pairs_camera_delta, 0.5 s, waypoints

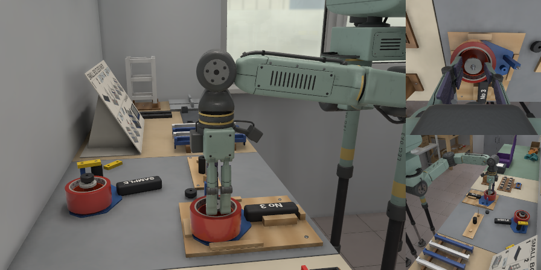R 25 121 693, 1 95 30, -14 -29 95, 46. Base. Camera 406, -1 -95 -30

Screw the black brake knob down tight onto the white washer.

position x=-8 y=-40 z=+15 rotation rx=-0.1 ry=-17.4 rz=-5.5 | base forward=+0 left=+0 turn_left=+0.0
